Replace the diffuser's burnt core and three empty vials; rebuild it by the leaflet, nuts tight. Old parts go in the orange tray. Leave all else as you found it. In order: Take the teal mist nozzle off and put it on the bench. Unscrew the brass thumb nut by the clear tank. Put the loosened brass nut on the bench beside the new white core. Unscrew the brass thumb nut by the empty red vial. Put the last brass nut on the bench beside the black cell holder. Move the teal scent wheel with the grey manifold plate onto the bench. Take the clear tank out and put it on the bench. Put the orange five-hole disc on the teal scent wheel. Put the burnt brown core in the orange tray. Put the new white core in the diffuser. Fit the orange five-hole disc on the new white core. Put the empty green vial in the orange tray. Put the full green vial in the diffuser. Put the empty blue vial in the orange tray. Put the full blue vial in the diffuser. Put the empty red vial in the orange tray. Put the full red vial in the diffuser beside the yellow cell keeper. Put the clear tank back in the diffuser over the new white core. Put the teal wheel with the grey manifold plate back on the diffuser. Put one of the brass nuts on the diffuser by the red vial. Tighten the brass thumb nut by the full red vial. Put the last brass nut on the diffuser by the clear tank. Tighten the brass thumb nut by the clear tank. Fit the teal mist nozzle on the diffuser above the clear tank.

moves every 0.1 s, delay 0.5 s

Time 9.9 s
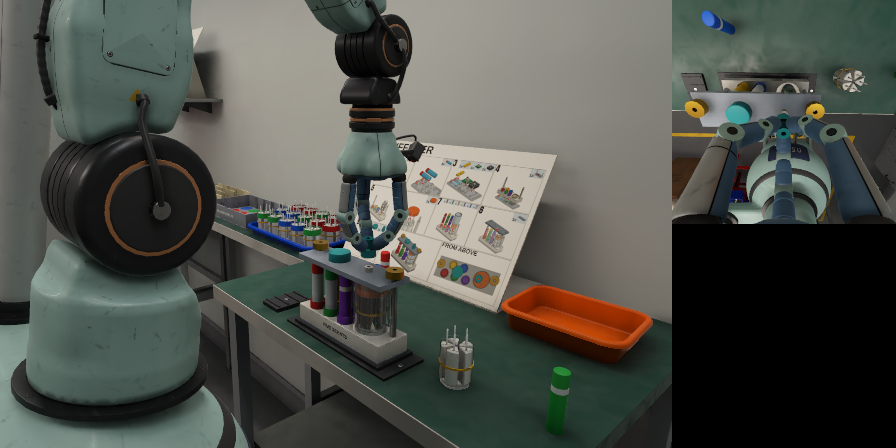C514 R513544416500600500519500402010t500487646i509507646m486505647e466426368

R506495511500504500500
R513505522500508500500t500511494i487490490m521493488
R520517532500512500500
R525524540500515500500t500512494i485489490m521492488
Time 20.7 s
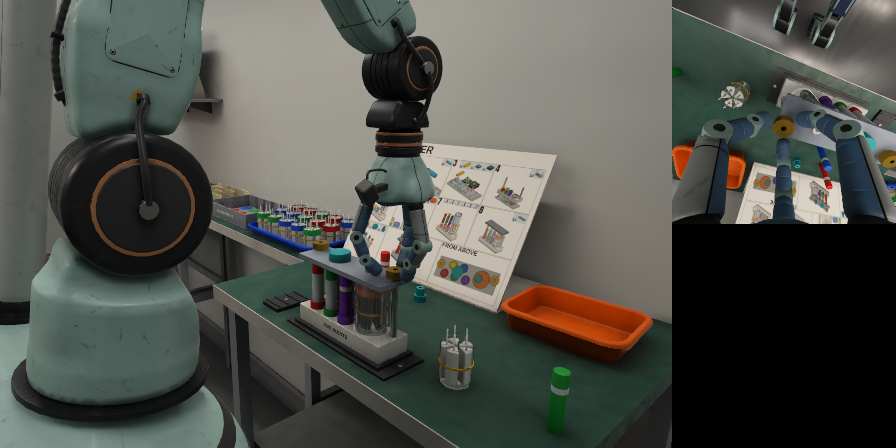C514 R522552409500600500467500594033t500475647i521512646m478512647e471427373

R500500500500555500500
R500500500500555500500
R500500500500556500500
R500500500501556500500
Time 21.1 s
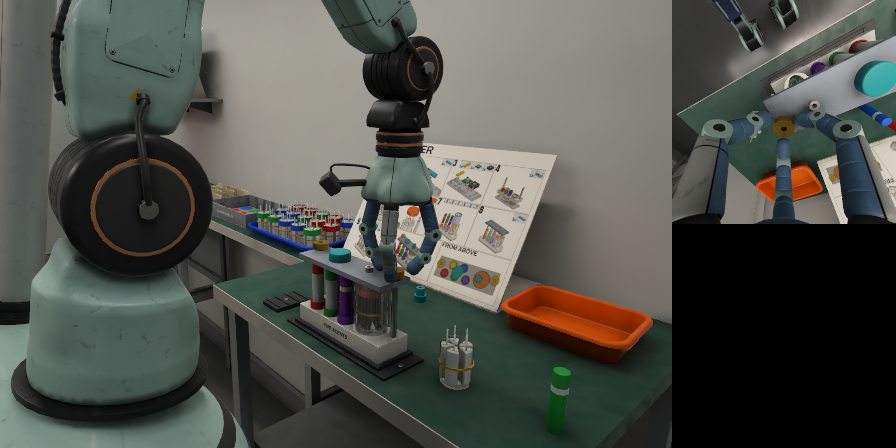C514 R522552408500600500548500588033t500475647i521512646m478512647e471427373

R500500500501555500500
R500500500500556501500
R500500500500555501500
R500500500500555500500
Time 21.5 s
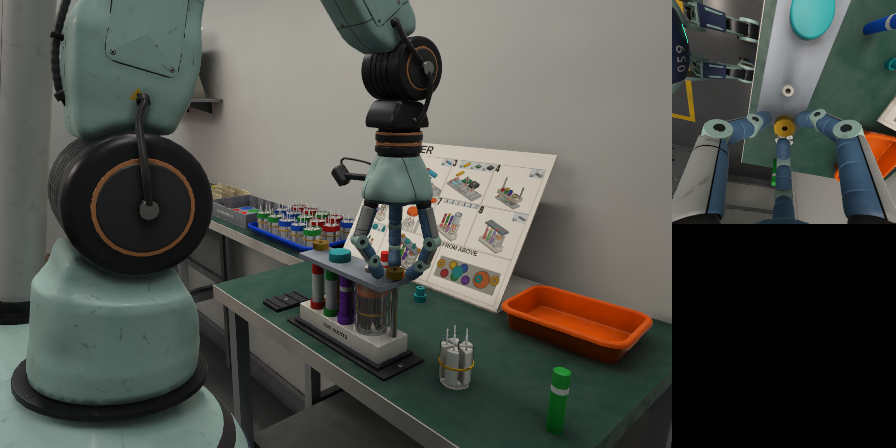C514 R522552409500600499597500524033t500475647i521512646m478512647e471427373

R500500500500555500500
R500500500500555500500
R500500500500555500500
R500500500500555500500
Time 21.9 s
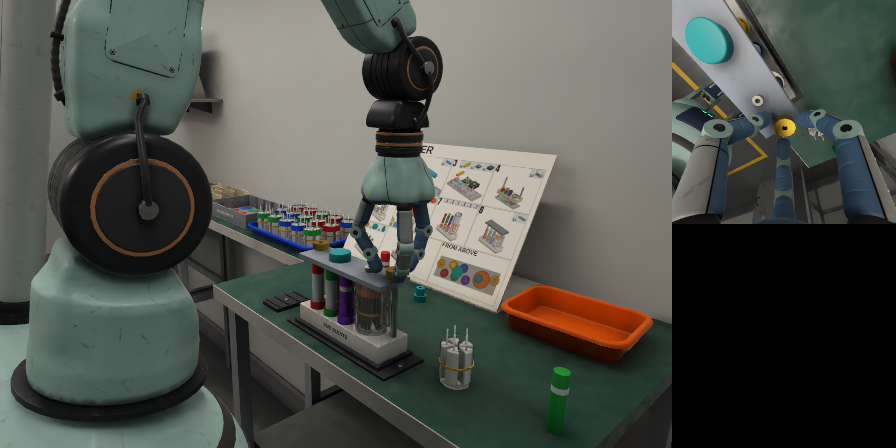C514 R522552409500600500582500443033t500475647i521512646m478512647e472427373

R500500500500555500500
R500500500500555500500
R500500500500552500500
R500500500500533500500
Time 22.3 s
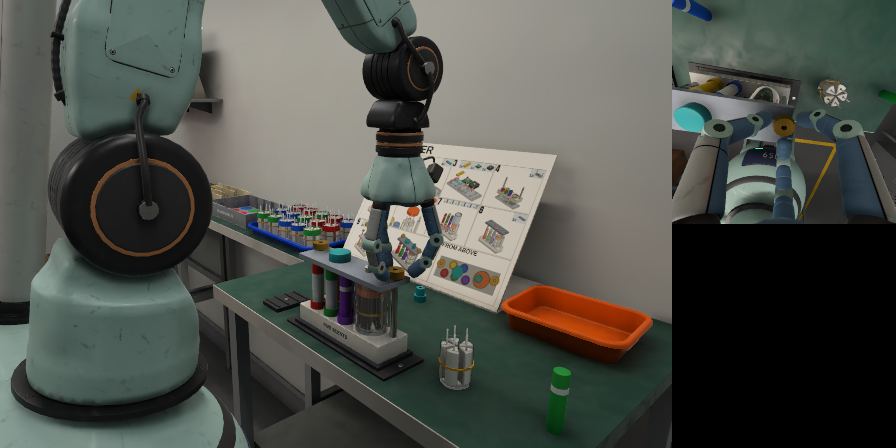C514 R522552408500600500514500401033t500475647i521512646m478512647e472427373

hold
hold
R500500500500500500500
hold
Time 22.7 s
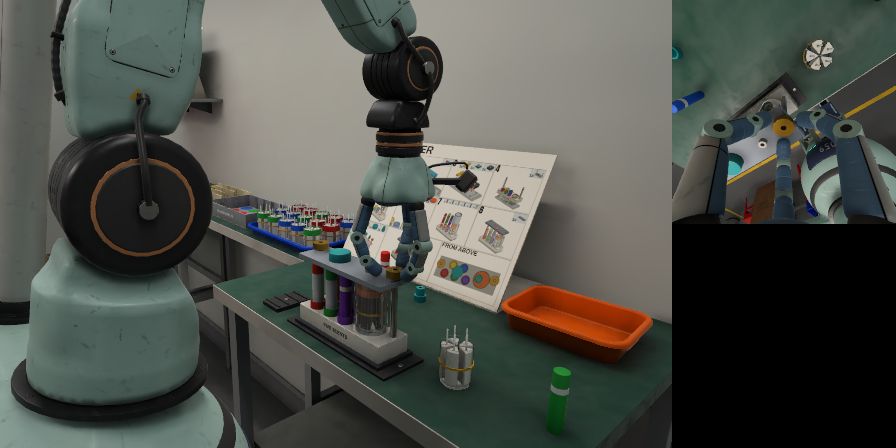C514 R522552408500600500438500422033t500475647i521512646m478512647e471427373

Rt500506500i496498500m505498500
R500501500500497500500
R500502500500491500500t500506500i496497500m505497500
R500501500500473500500t500506500i496497500m505497500
R500500500500454500500t500500499i496497500m505497499
R500500500500446500500t500502499i499500500m502499499
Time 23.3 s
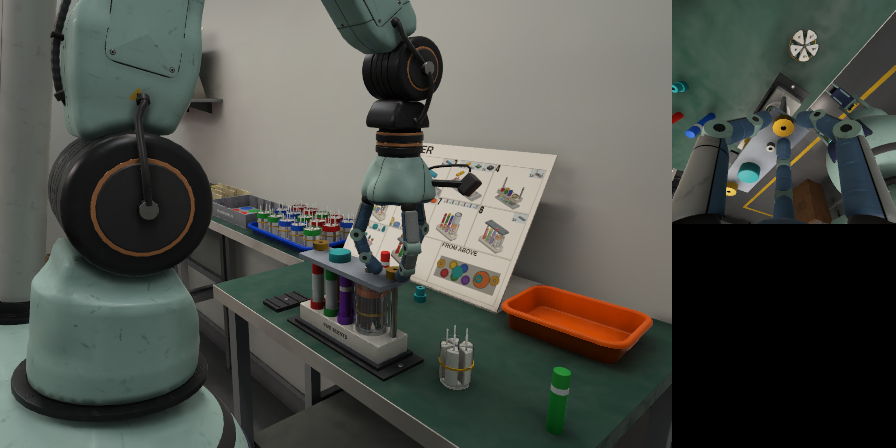C514 R522552408500600500430500428032t500476647i521512646m479512647e471427373

R500500500500445500500t500506497i495497497m507497496
R500500500500445499500t500511496i490494494m512495494
R500500500500445499500t500513494i486491492m516493492
R500500500500444500500i487491493
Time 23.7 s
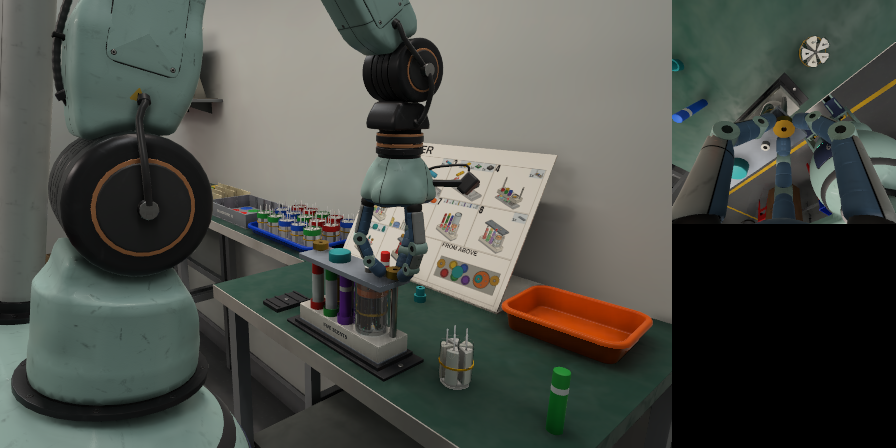C514 R522552409500600500463500407022t500481648i517510647m483509648e472428374

R500500499500444500500t500512495
R500500499500445500500
R500500500500445500500
R500500500500444500500
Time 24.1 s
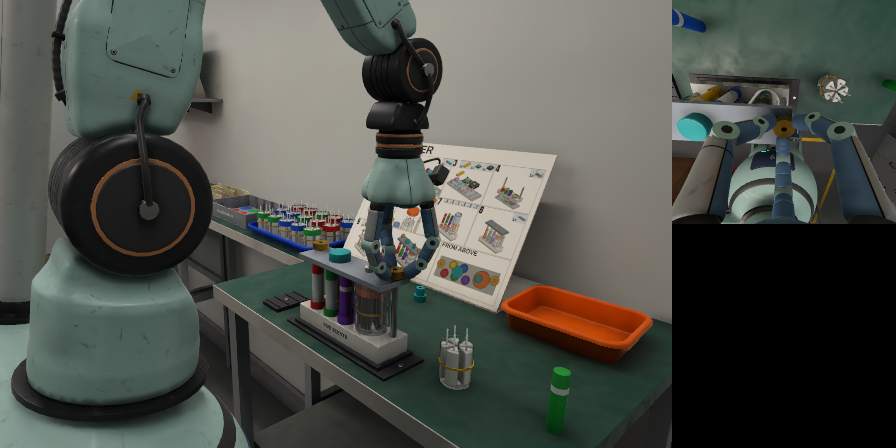C514 R522552409501600500543500410020t500482647i516510646m484508647e472427373

R500500500500444500500
R500499500500445499500
R500500500500444499500
R500500500500444500500
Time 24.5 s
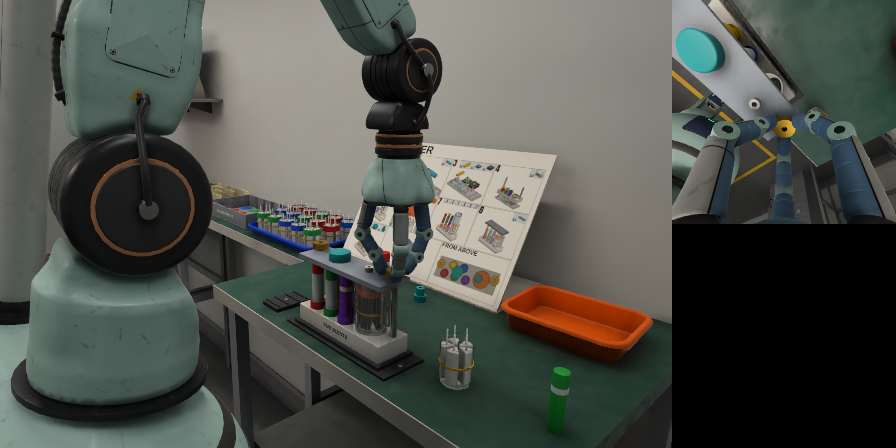C514 R522552409500600500596500472020t500483647i516509646m485509647e472428374

R500499500499444500500
R500500500499445499500
R500500500500444499500
R500499500500444500500
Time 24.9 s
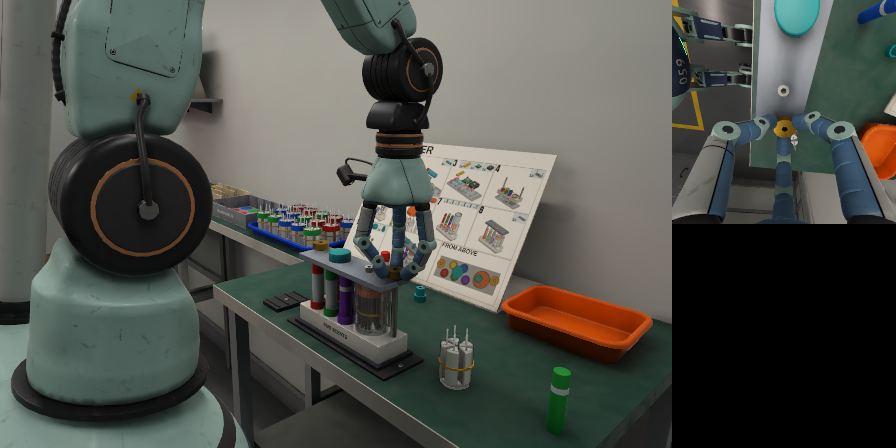C514 R522552408500600500585499552020t500483647i516510646m484509647e472427373

R500500500500444500500
R500500501500444500500
R499499500500445500500
R499500500500444499500
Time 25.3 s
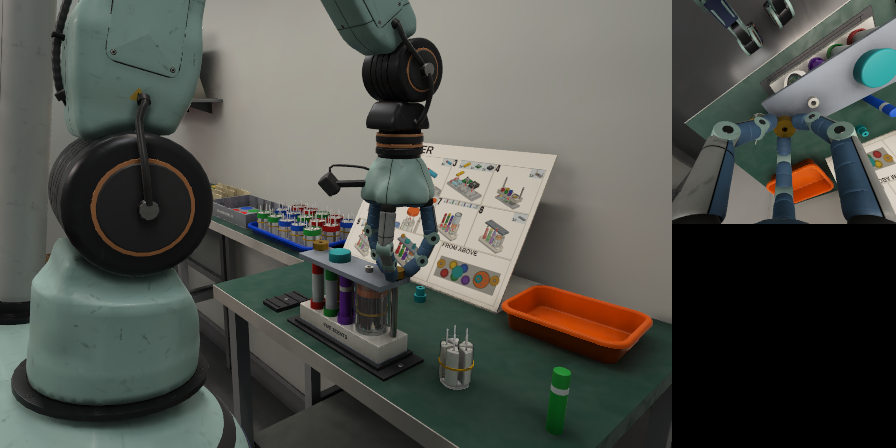C514 R522552408500600500518500598020t500483647i516510646m484509647e472427373

R500500500500444499500
R500499500499445500500
R500500500499445500500
R500500500500444499500
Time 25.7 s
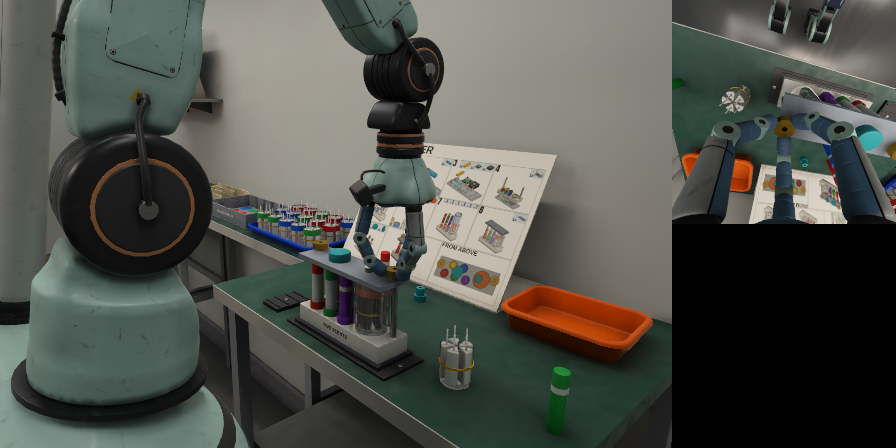C514 R522552409500600500439500579020t500483647i516509646m485509647e472427373

R500499500501448499500
R500499499500468500500
R500500499500489500500
hold
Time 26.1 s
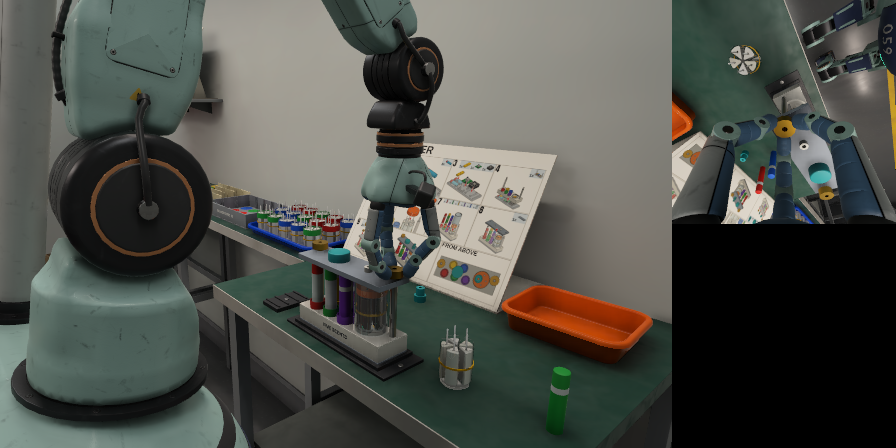C514 R522552409500600499400500508020t500483647i516510646m484509647e472428374

hold
R500500500500503500500t500508497i490493495m511493495
R500500500500509500500t500503499i496498499m504498499
R500500499500527500500t500499500i501501500m499501500
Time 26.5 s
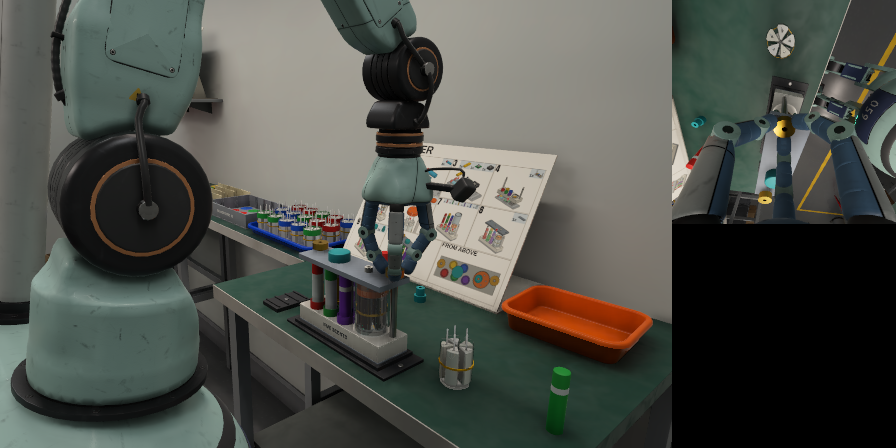C514 R522552409500600500409500459020t500483647i516509646m484509647e472427373

R500500499500546501500t500497500i502502500m497501500
R500500500500555501500t500495499i504503499m496502499
R500500500500555500500t500494499i505503500m495502499
R500500500500555500500i503502500
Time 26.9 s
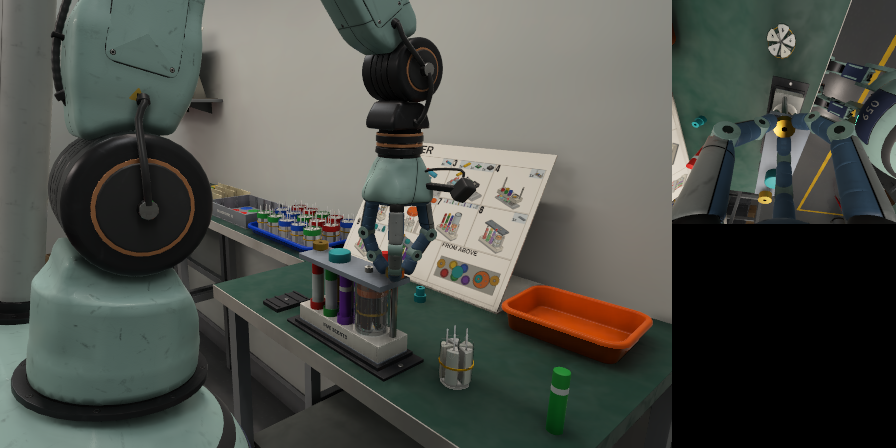C514 R522552409500600500406500465021t500482647i517509646m484509647e472427373

R500500500500556501500t500498500m498501500
R500500500500556501500
R500500500500556500500t500501500
R500500500500556500500
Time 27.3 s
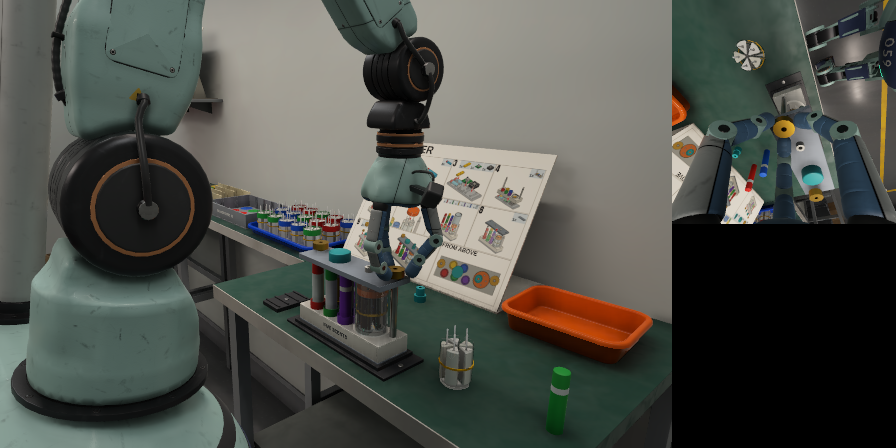C514 R522552408500600500407500538030t500477646i520512646m480511647e472427373

R500500500500556500500
R500500500500555500500
R500500501501556500500
R500500500501555501500
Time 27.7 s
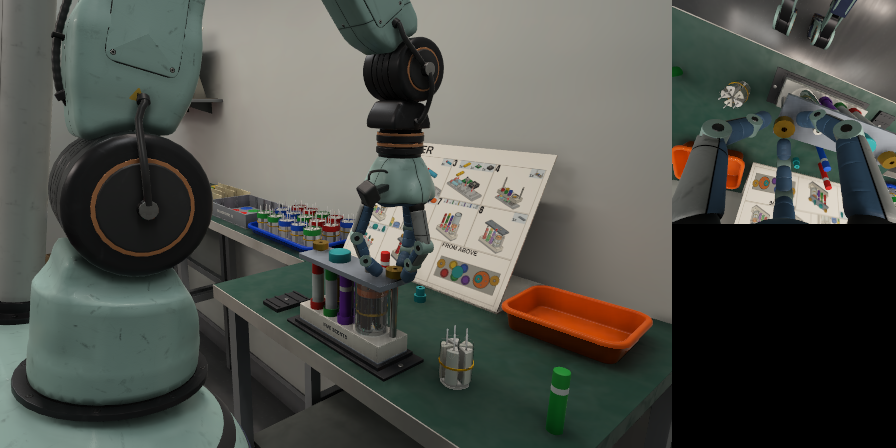C514 R522552408500600500466500594034t500475646i521513646m478512646e472427373

R500500500500556501500
R500500500500555500500
R500500500500555500500
R500500500500555500500
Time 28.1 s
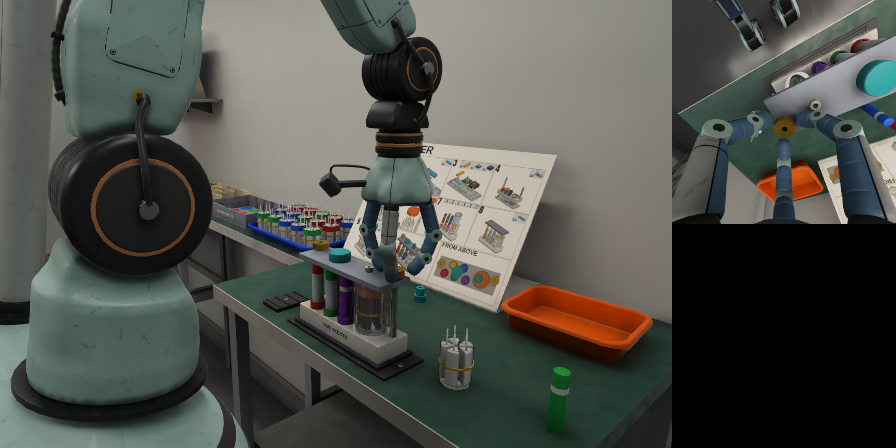C514 R522552409501600500547500588033t500476646i521513646m478512646e471427373

R500500500500555500500
R500500500501556500500
R500500500501556500500
R500500500500556501500
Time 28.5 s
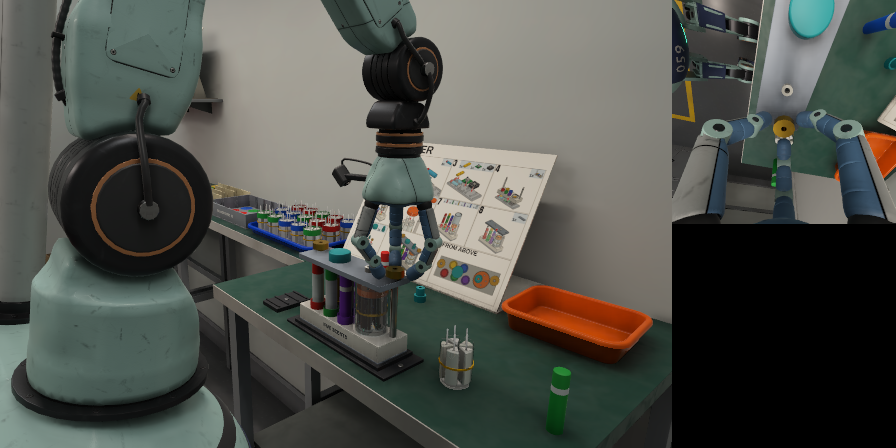C514 R522552408500600500597500524033t500476646i521513646m478512646e472427373

R500500500500555501500
R500500500500556500500
R500500500500556500500
R500500500500555500500
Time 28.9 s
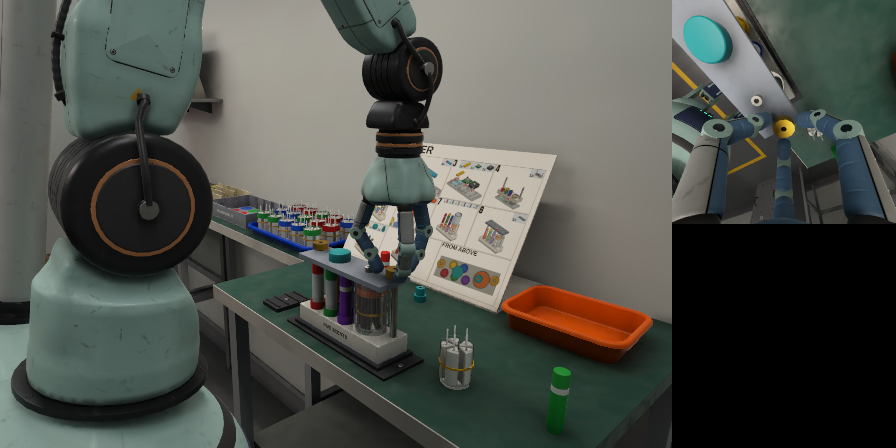C514 R522552409500600500583500444033t500476646i521513646m478512646e472427373

R500500500500555500500
R500500500500556500500
R500500500500552500500
R500500500500533500500
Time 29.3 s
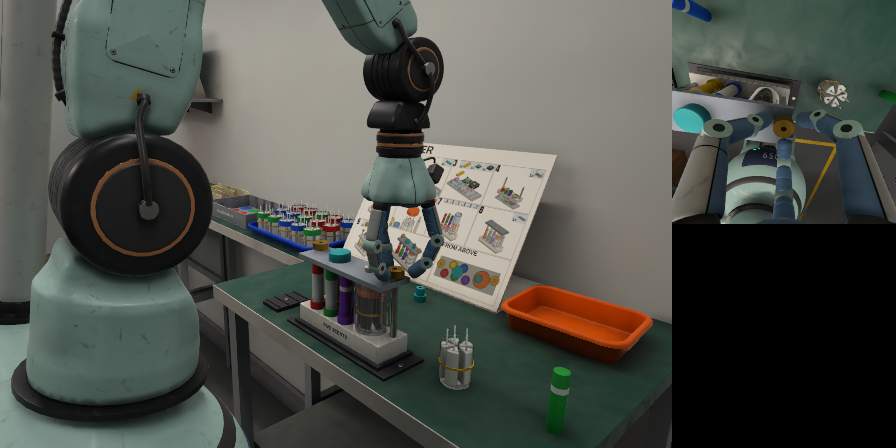C514 R522552409500600500514500401033t500476646i521513646m478512646e472427374

hold
hold
hold
hold
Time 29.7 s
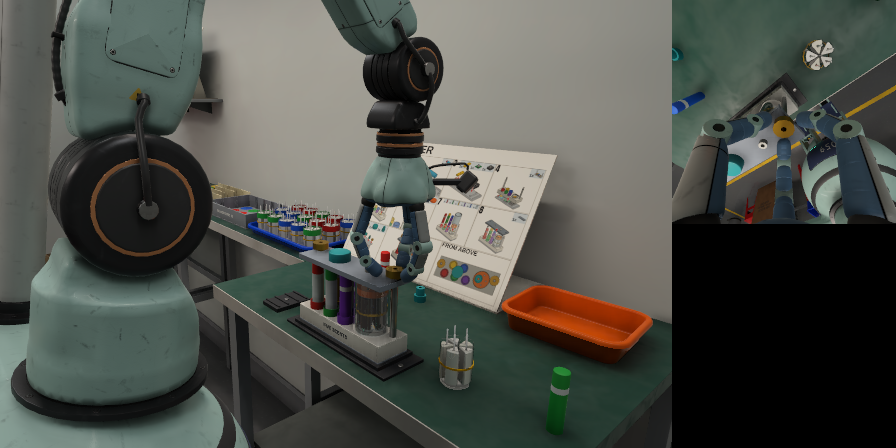C514 R522552408500600500438500422033t500476646i521513646m478512646e472427373

hold
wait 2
R500501500500497500500t500504500i496498500m504498500
R499502500500491500500
R499501500500473500500t500504500i496498500m504498500
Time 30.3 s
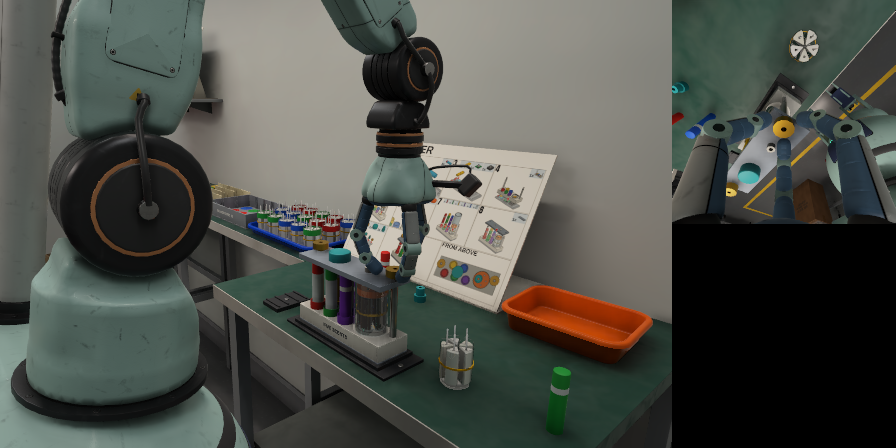C514 R522552408500600500430500428033t500476646i521513646m478512646e472427373

R500500500500455500500t500504500i496497500m504498500
R500500500500447500500t500504500i496497500m504497500
R500500500500444500500t500499500i496497500m504497500
R500500500500444500500t500502499i497498499m503499499
R500500500500445499500t500507497i492495496m508496496
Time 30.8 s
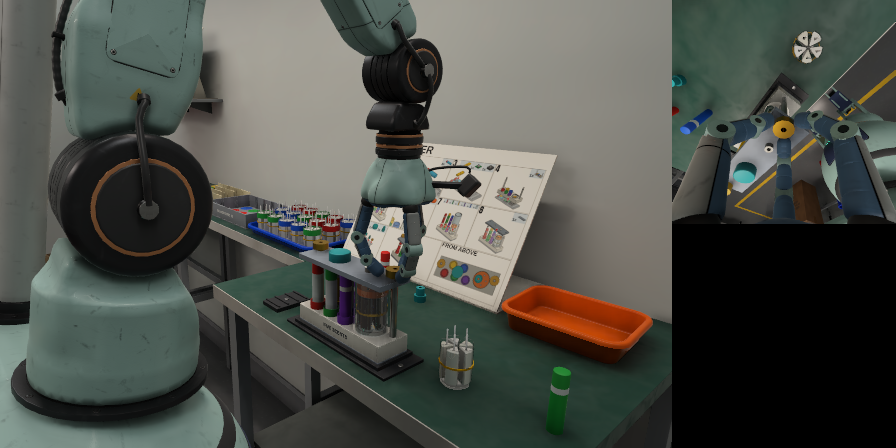C514 R522552409500600500446500416026t500479646i518511646m482511647e472428374

R500500500500444499500t500512495i488491492m513494493
R500500500500445500500i487490492m514494492
R500500500500444500500
R500499500500444500500m513494493
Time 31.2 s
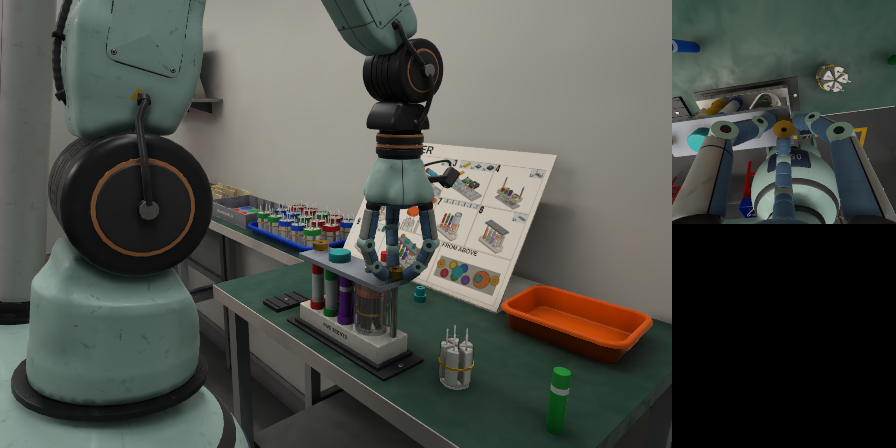C514 R522552408500600500524500403023t500480647i516510647m483509647e472428374

R500499500500444500500
R500500500500445500500
R500500500500444500500
R500499500500444499500
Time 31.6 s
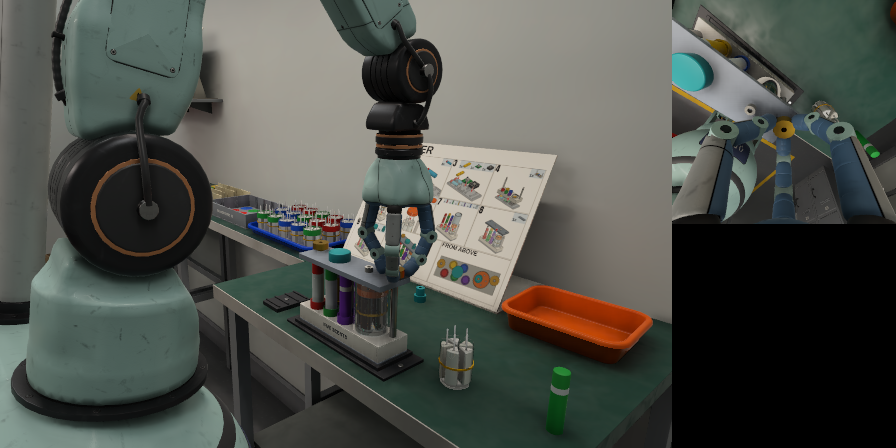C514 R522552408500600500588500452020t500482646i515510646m485508646e472428374

R500499500500444499500
R499499500499445500500
R500499500499444500500
R500500500500444500500
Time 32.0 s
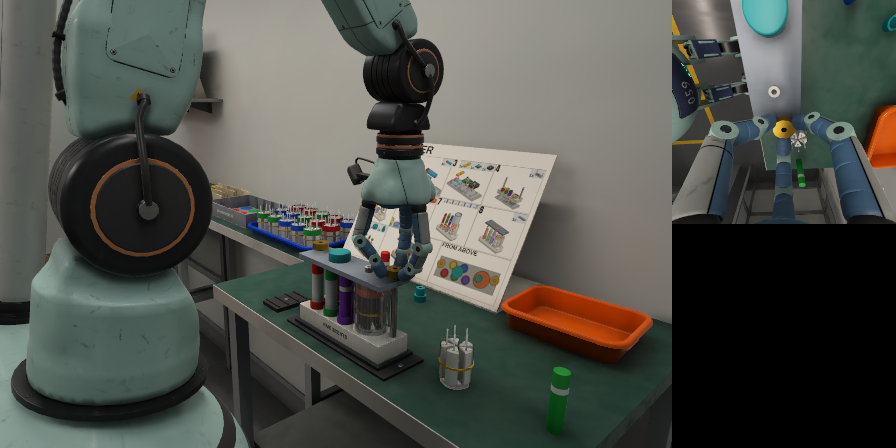C514 R522552408500600500594500533020t500482646i516510646m485508646e472428374

R500500500500445499500
R500499500500445499500
R500499500500445500500
R500499500500444500500
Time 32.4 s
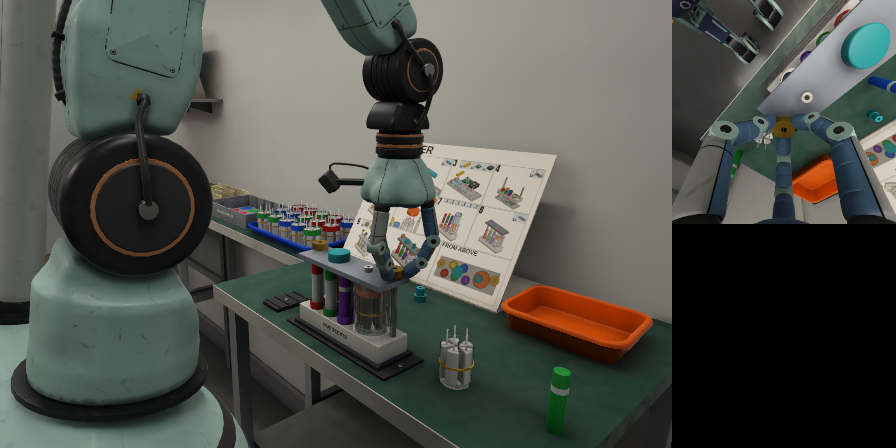C514 R522552408500600500538500592020t500482646i516509646m485508646e472428374

R500499500500444500500
R500499500500444499500
R500499500500445499500
R500499500500445500500
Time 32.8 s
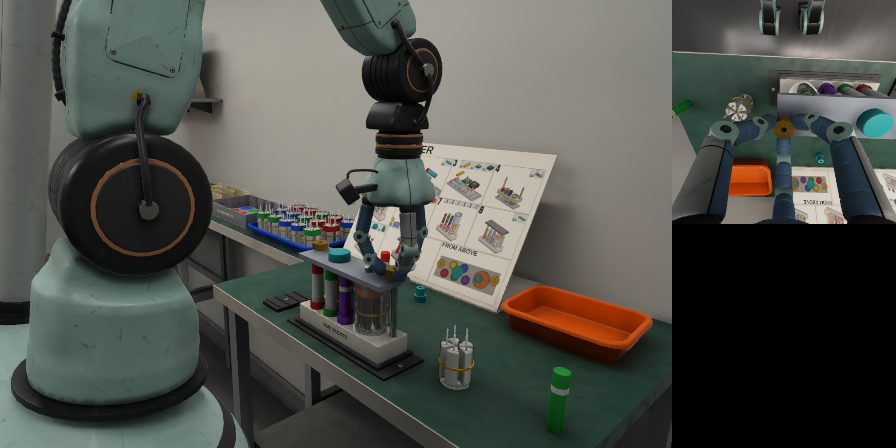C514 R522552409500600500458500591020t500482646i516509646m485509646e472428374

R500499499500444500500
R500499499500448499500
R500499500500467499500
Ri488490493m513495494
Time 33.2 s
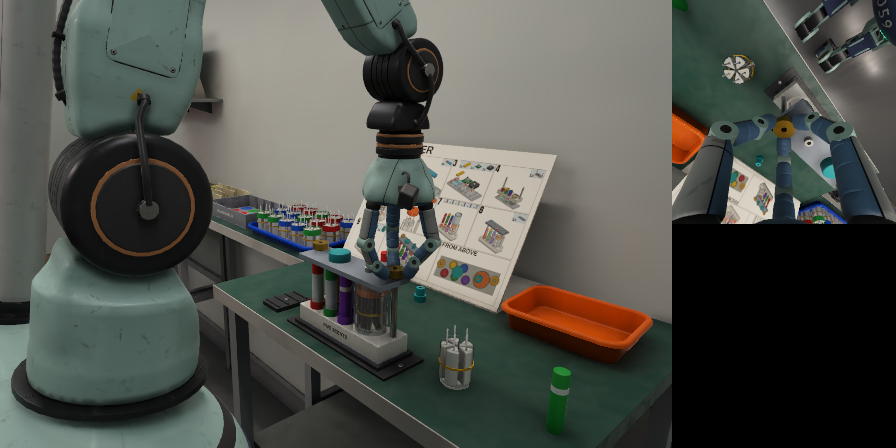C514 R522552409500600500404500530020t500482646i516509646m485509646e472428374

hold
R500499500500500500500
Rt500508497i491492495m510496496
R500499500500503500500t500503499i497498499m503498499
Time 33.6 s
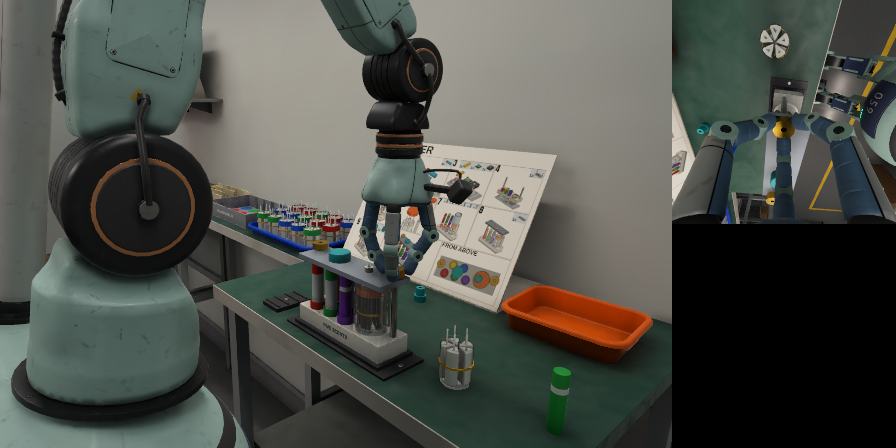C514 R522552409500600500408500461020t500482646i516509646m485509646e472427374

R500500500500509500500t500499500i501501500m499500500
R500500500500527500500t500497500i502502500m497501500
R500500499500545501500t500495500i503502500m496502500
R500500500500553501500
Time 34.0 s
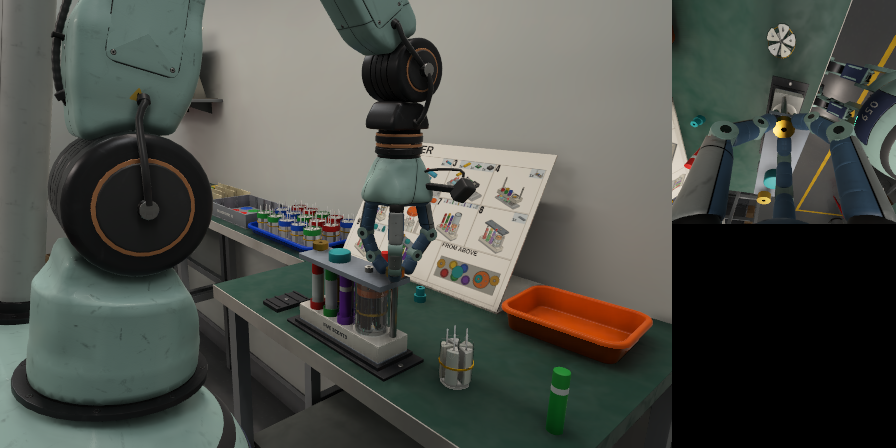C514 R522552409500600500408500460020t500482646i516509646m485509646e472427374

R500500500500556500500t500498500i502501500
R500500500500555500500i502501500m498501500
R500500500500555500500
R500500500500555500500t500499500
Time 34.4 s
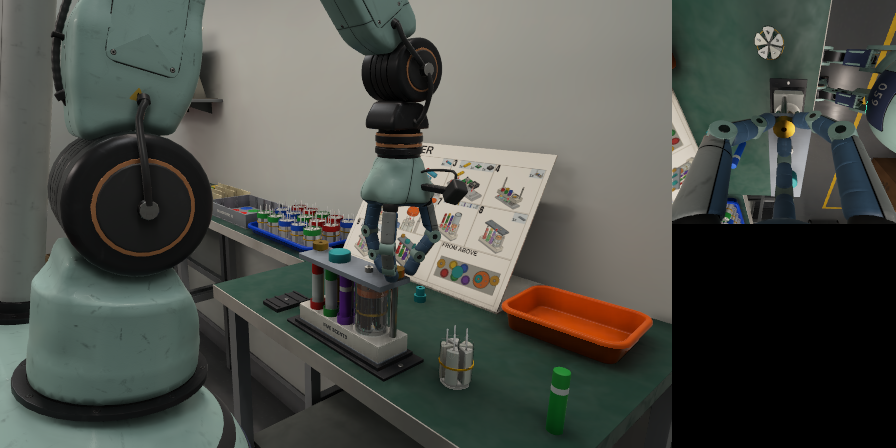C514 R522552409500600500400500497026t500478647i518511647m482511647e472427374

R500500500500555500500
R500500500501555501500
R500500500501556501500
R500500500500556500500
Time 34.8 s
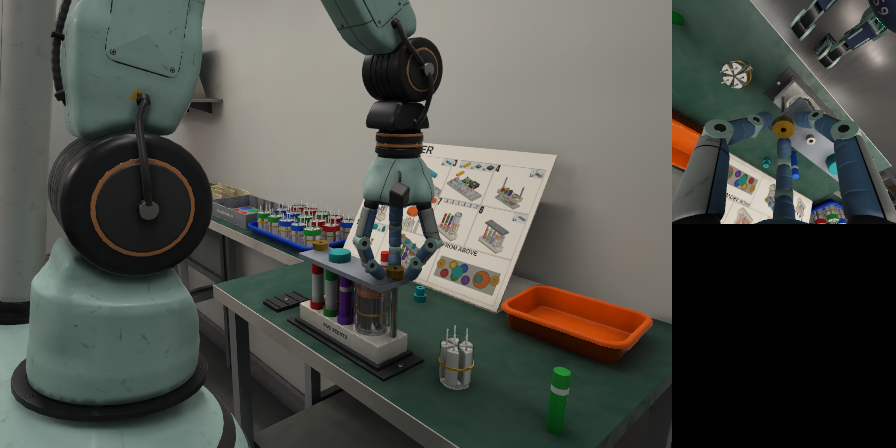C514 R522552409500600500431500573031t500476647i521512647m480512647e472427373

R500500500500555500500
R500500500500555501500
R500500500500555501500
R500500500500555500500
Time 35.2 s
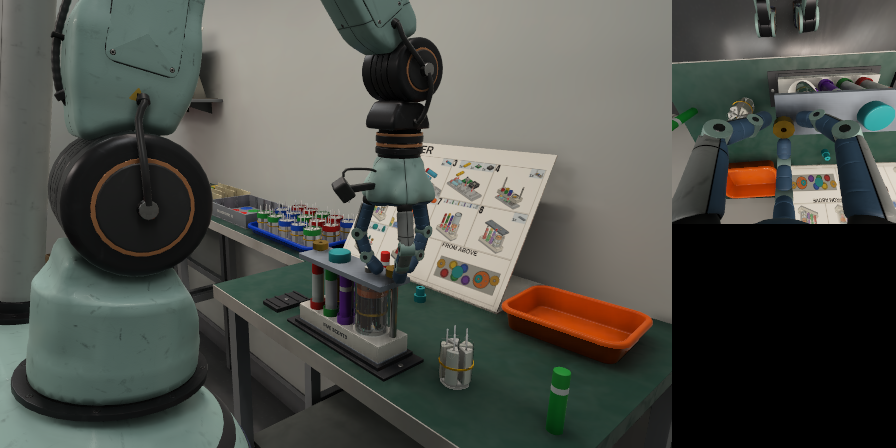C514 R522552409500600500508500600033t500475647i521512647m479512647e472427373

R500500500500555500500
R500500500500555500500
R500500500500555500500
R500500500501555500500
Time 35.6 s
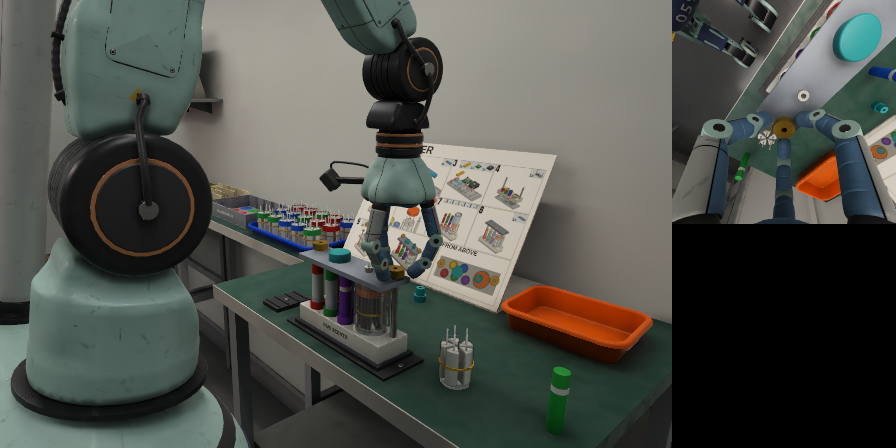C514 R522552409500600500579500561033t500475647i521512647m479512647e472428374

R500500500501556500500
R500500500500556500500
R500500500500556501500
R500500500500555500500
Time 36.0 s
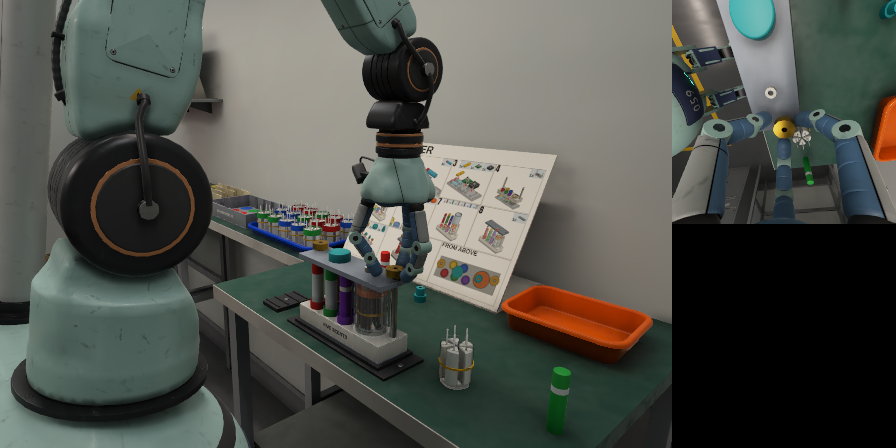C514 R522552409500600499599500483033t500475647i521512647m479512647e472428374

R500500500500555500500
R500500500500555500500
R500500500500556500500
R500500500500556500500
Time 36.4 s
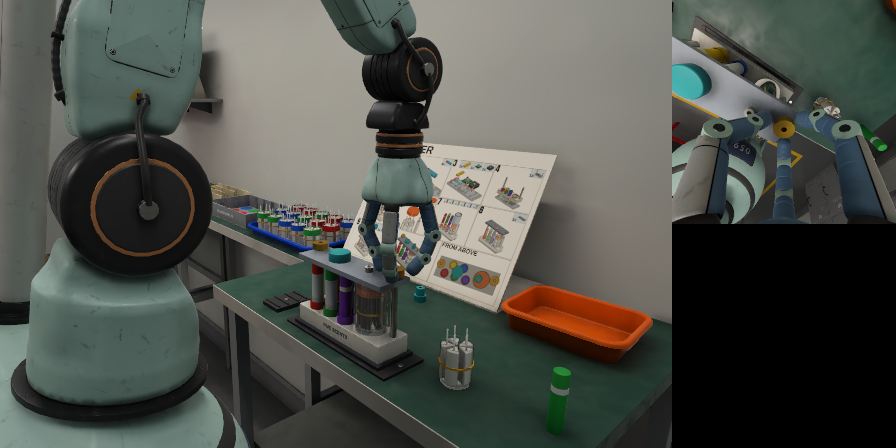C514 R522552409500600500554500416033t500475647i521512647m479512647e472428374

R500500500500552500500
R500500500500532500500
R500500500500511500500
hold
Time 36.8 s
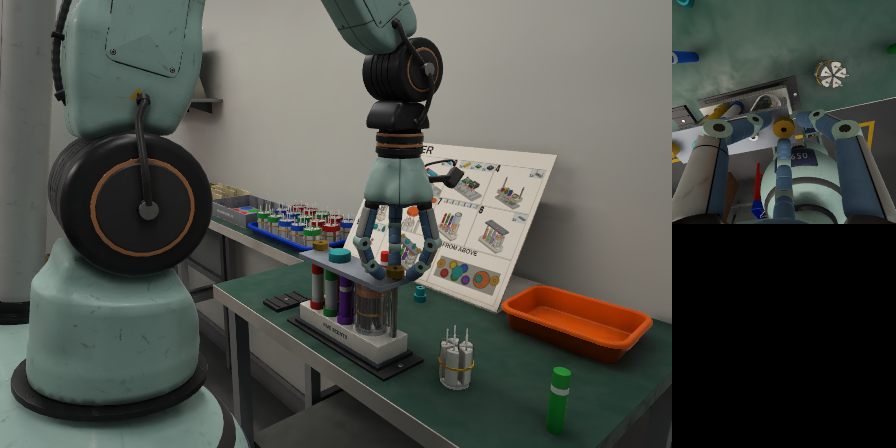C514 R522552409500600500474500404033t500475647i521512647m479512647e472428374

hold
R500500500500497500500t500505500i495497500m505497500
R500500500500491500500
R500500500500473500500t500505500i495497500
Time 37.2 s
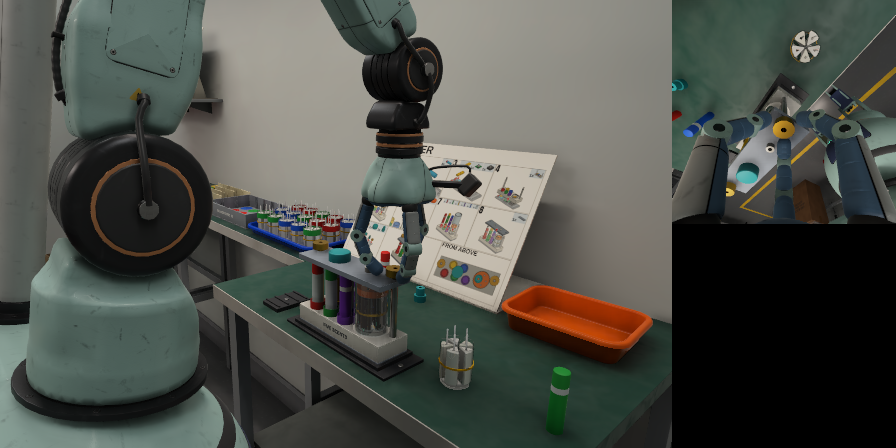C514 R522552409500600500431500428033t500475647i521512647m479512647e472427374

R500500500500454500500t500505500i495497500m505497500
R500500500500446500500t500501500i498499499m502499499
R500500500500445500500t500505498i493495496m507497497
R500500500500445500500t500508495i488492493m512494493
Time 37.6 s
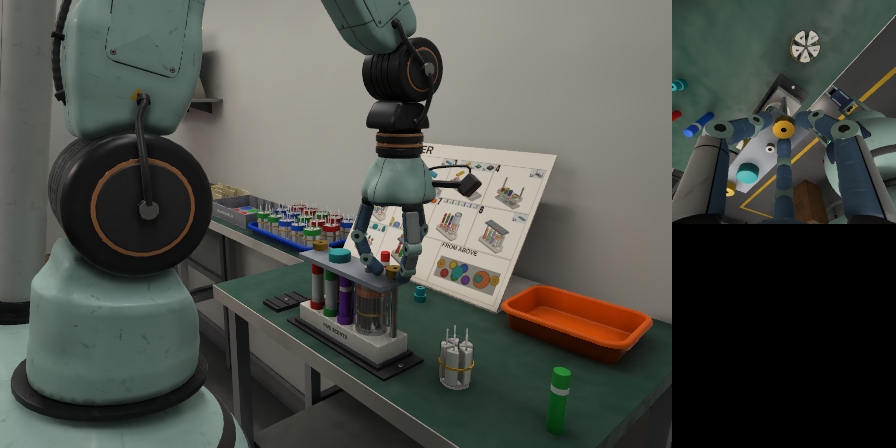C514 R522552409500600500435500424026t500479647i518510647m482510647e472427373

R500499500500445500500t500511495i486490492m515493492
R500499500500444500500
R500499500500445500500m514494493
R500499500500445500500
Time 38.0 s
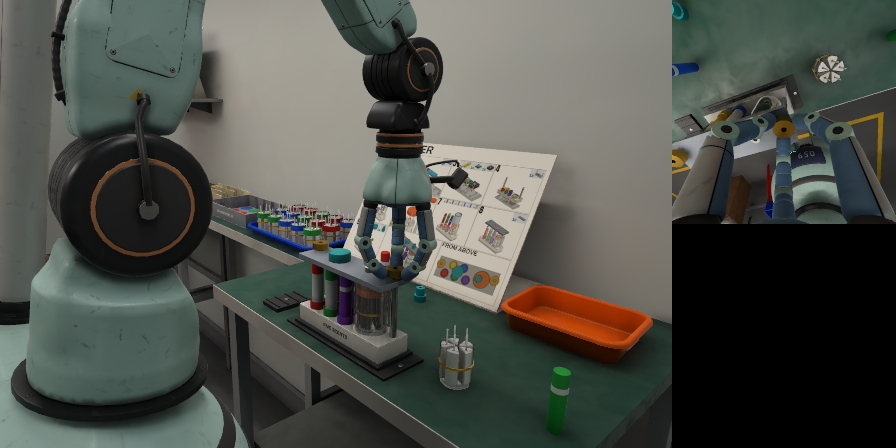C514 R522552409500600500505500400022t500481647i516510647m483509647e472428374

R500499500500445500500
R500499500500444500500
R500499500500444500500
R500499500500445500500
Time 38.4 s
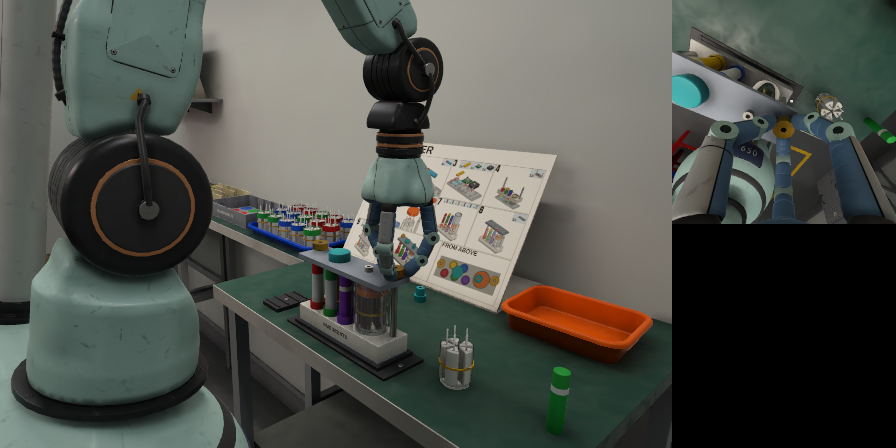C514 R522552408500600500577500436020t500482646i515509647m484508646e472428374

R500499500500445500500
R500499500500444500500
R500499500500444500500
R500499500500444499500
